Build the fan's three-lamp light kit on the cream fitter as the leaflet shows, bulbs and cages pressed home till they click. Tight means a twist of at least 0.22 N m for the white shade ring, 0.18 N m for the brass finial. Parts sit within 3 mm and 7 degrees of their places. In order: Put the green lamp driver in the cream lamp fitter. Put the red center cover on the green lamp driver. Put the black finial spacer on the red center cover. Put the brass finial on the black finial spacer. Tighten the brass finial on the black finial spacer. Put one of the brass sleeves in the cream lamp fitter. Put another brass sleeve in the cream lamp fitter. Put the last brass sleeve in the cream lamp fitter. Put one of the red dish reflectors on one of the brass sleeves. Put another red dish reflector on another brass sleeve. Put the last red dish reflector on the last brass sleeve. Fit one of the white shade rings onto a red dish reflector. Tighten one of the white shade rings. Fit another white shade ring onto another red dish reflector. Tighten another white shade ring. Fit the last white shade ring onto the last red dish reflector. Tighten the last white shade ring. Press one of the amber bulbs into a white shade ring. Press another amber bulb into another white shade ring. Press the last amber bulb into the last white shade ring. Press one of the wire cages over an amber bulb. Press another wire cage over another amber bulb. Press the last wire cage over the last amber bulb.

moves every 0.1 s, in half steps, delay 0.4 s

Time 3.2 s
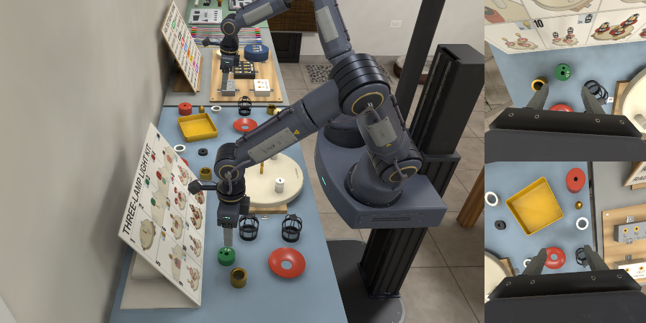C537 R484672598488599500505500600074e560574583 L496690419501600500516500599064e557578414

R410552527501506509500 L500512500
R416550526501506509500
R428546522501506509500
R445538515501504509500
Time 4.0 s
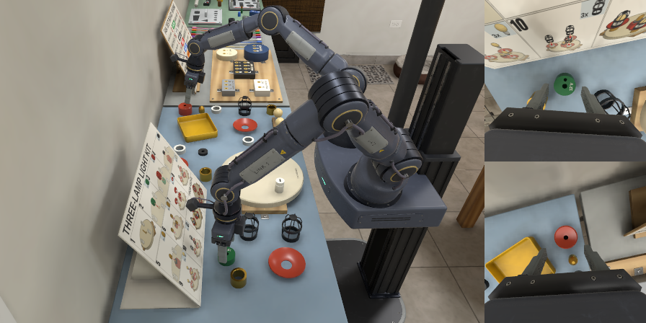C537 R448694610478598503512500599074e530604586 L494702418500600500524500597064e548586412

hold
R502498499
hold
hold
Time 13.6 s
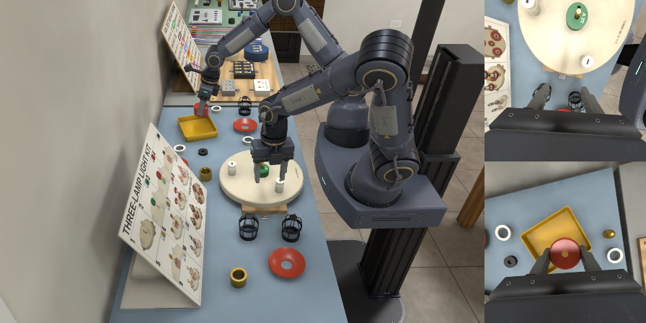C537 R465691579474596503509500600056e540583574 L524677460500600500598500518062e570569420

R565486407 L505500461498488501500
R565486407500496500500 L501504477498490501500
R565486407500496500500
R565486407500496500500 L503500498
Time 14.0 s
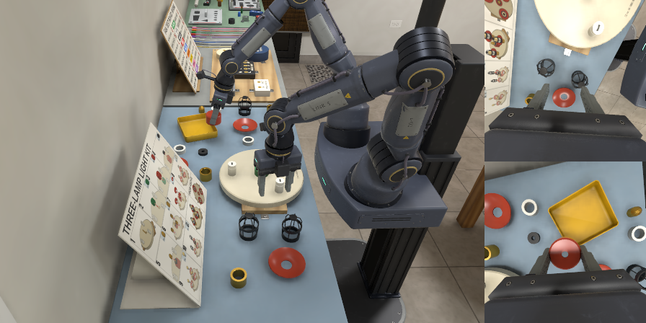C537 R479688559474596502506500600056e548574564 L525670440500600500597500526062e584566416

R566486409500496500500
R568486408500494500500
R567486406
R565488410499496498500
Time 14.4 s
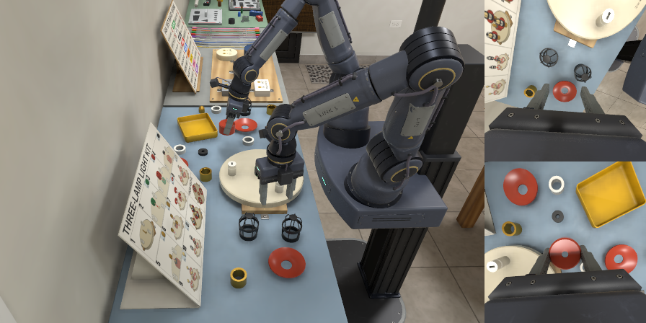C537 R492686539474596501503500600056e555568554 L526671434500600500595500532062e586566415

R563490411499496498500
R559494419500494500500
R549498430e517500464
R537504448499496498500e506502474
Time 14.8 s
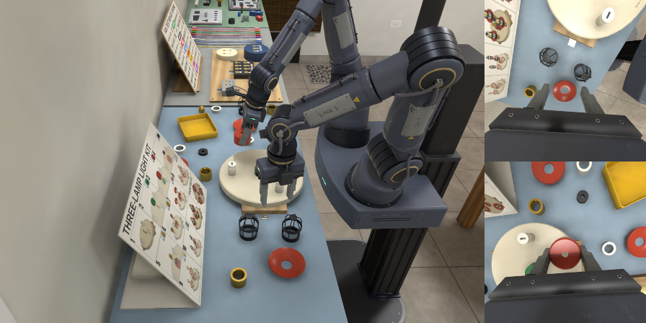C537 R505683519473596501500500600056e563564543 L526671434500600500595500532062e586566415

R524510467499496498500e501504477
R513510484e499504484
R507504496498498501500 L501498502
hold
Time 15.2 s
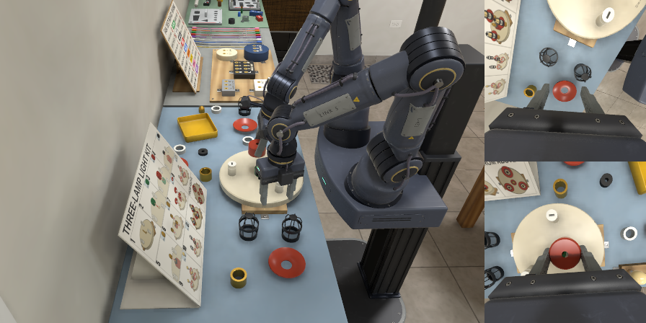C537 R517682502473596500497499600056e569563534 L526671434500600500595500532062e586566415

hold
hold
hold
hold
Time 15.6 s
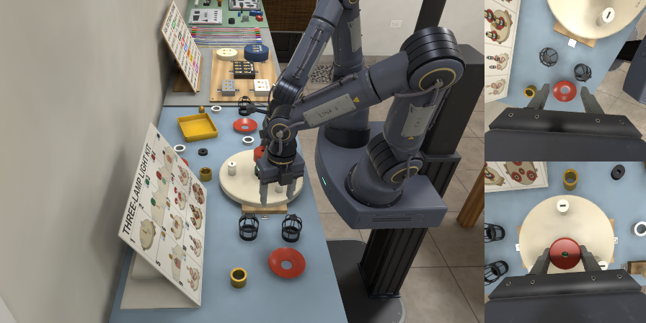C537 R520683497474597499495500600056e569564531 L526671434500600500595500532062e586566415

L502498503
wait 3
R502508503
R502518503
R502528503
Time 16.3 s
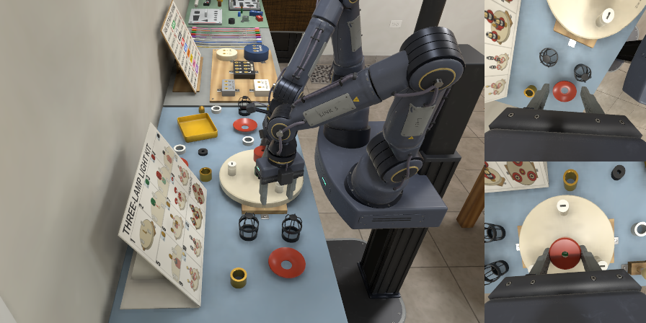C537 R520683498474597499495500600056e569564531 L526671434500600500595500532062e586566415

R504532502
R503534501
R501532502
R501524502
R501514502
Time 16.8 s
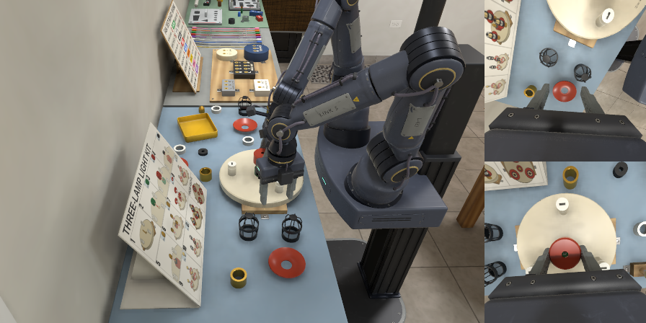C537 R520687498474597499495500600056e568565528 L526671434500600500595500532062e586566415

R503508501
R501508502
R501510502
R501512502
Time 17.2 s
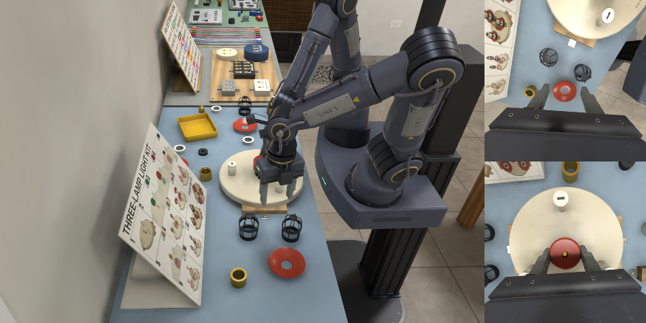C537 R520693498474597499495500600056e565568522 L526671434500600500595500532062e586566415

R501510502
R503510501
R503508501
R501506502
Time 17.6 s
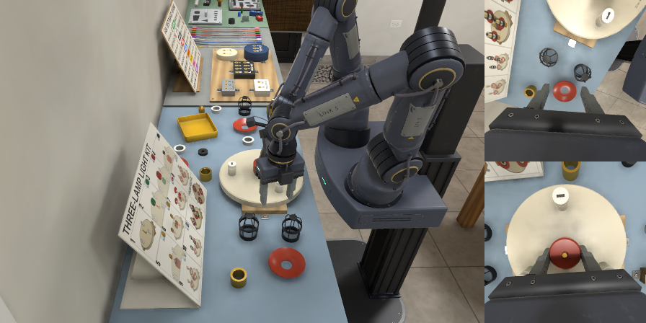C537 R520696498474597499495500600056e564569520 L526671434500600500595500532062e586566415

hold
hold
hold
R502500503500500500516 L501498502500500500490
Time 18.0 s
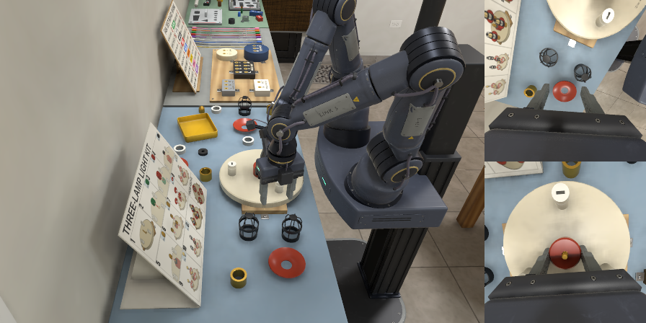C537 R520698498474597499495500600056e563571517 L526671434500600500595500532062e586566415

hold
hold
hold
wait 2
R503494501 L501500504
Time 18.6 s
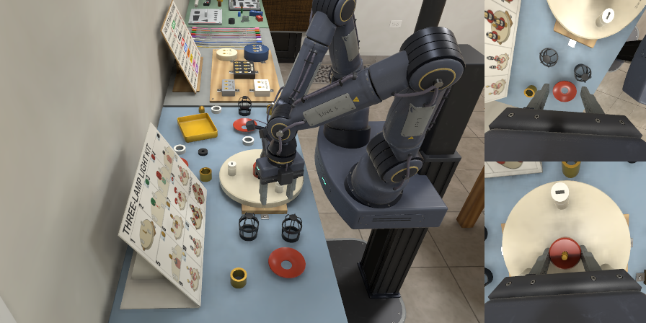C537 R520699498474597499495500600056e563571517 L526671434500600500595500532062e586566415

R503474501 L490504521503500501500
R501448502 L479508543504500502500
R495420511501500497500 L466512567504500502500
R489410527 L457516582504500502500
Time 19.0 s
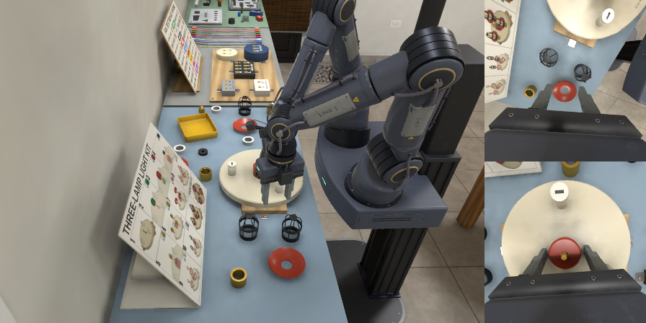C537 R520699498474597499495500600072e563571517 L526671434500600500595500532052e586566415

R472422555501500494500 L451518591506500501500
R460448580500500493500 L450518594506500501500
R451480596 L449518595507500503500
R449500603501500494500 L448520598e421530530
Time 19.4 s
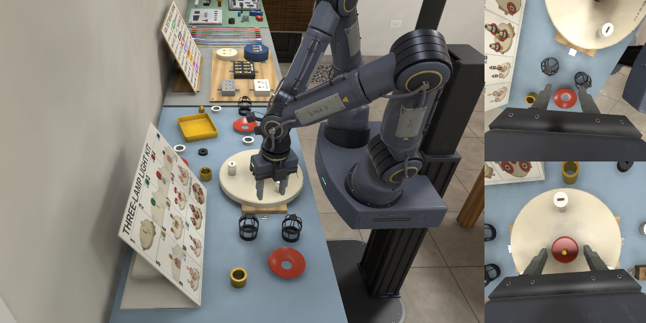C537 R520689499475597499495500600072e566566527 L522673442499600502595500532052e580567416

R450514601501500494500 L450518594505500504500
R449518600501500494500 L451518591507500503500
R449520603501500494500 L450518594507500503500
R449520600 L449520593507500503500
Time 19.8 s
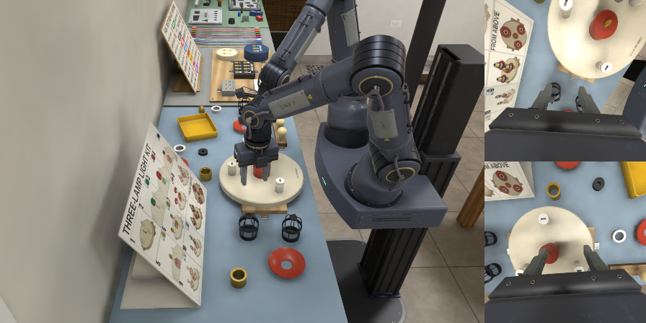C537 R512677513478598499495500600072e567563547 L511677461498600506595500532052e563572420

R448520601502500496500 L449520595507500503500
R450518597501500494500 L451518591505500504500
R451518599501500494500 L451518591505500504500
R450518601499500496500 L449518593507500503500
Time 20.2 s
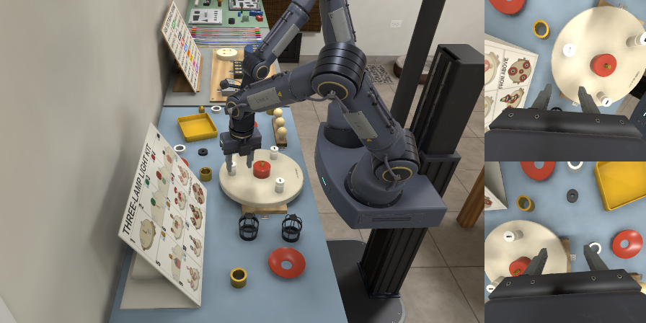C537 R502681534483599499494500600072e561566556 L500681481497599510595500532052e548579429

R449518600499500496500 L449518593507500503500
R449520600502500496500 L449520593507500503500
R448520598502500496500 L449522593505500504500
R450518597501500494500 L452526586505500504500
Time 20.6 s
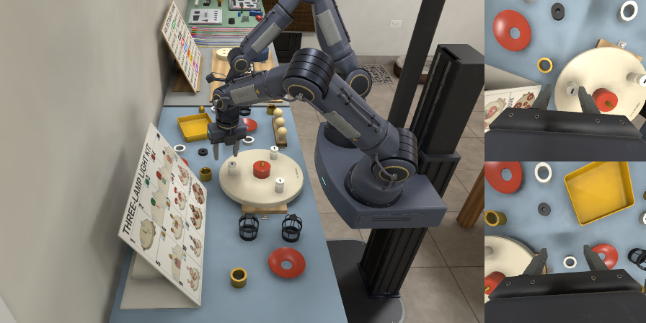C537 R491686556487599499494500600072e553571565 L489685501496599513595500532052e537587442

R449518600501500494500 L454532582507500503500
R451518596501500494500 L460540573507500503500
R452520593 L469546555507500503500
R455520586501500497500 L480546535507500503500
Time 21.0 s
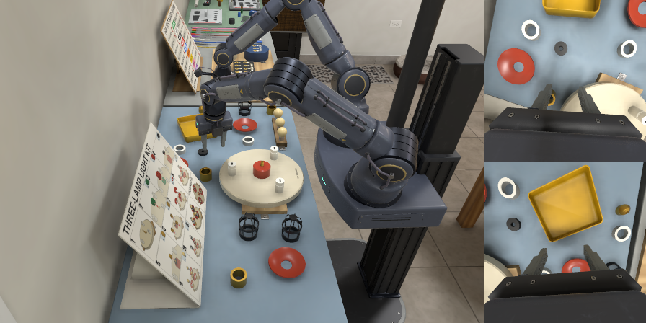C537 R480690577490600499494500600072e544579573 L478690521495598517595500532052e528599457

R461522577502500496500 L491536518507500503500
R469522565501500494500 L498526508505500504500
R481520540501502494500 L500512500
R491516523502502496500
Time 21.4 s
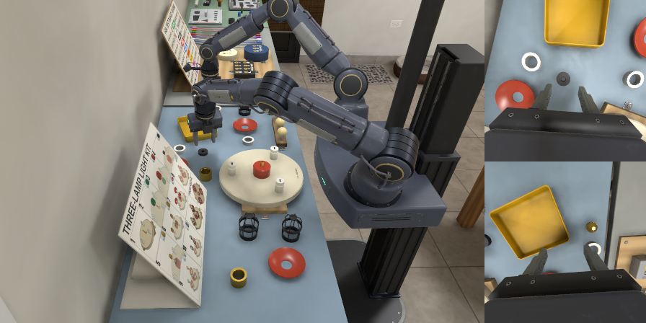C537 R469694598495600499494501600072e536592581 L470698536494598521595499532052e524613470

R496508508502500499500
hold
R502498499 L503498498
hold
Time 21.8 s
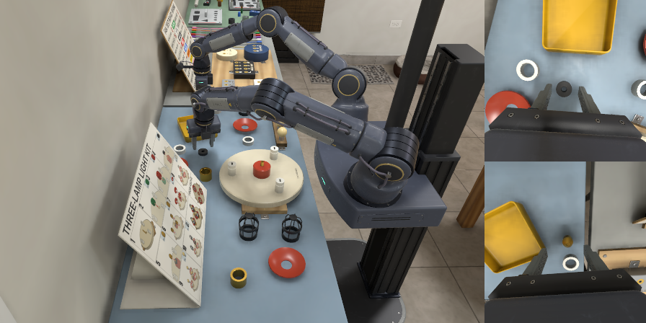C537 R462699611499600499494501600072e529606586 L468705539492597524595500532052e523618472

hold
hold
R502496496 L502498496
hold
R502496496 L502498496
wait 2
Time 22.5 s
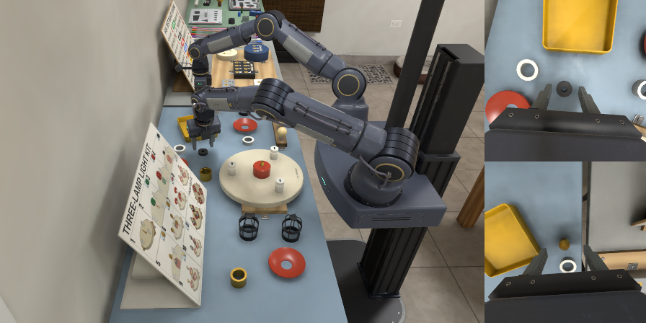C537 R461701613500600500494500600072e528608586 L468705539492597524595500532052e523618471

R503498498 L502514496
L501528494
L501526494
L501514497
hold
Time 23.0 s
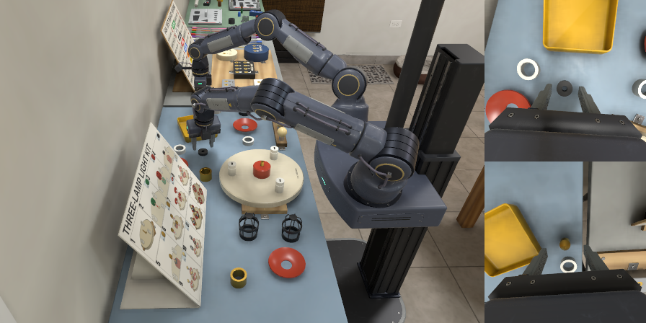C537 R461701612500600500494500600072e528608586 L468705539492597524595500532052e523618471

L503500498
hold
hold
L502498499500500500471
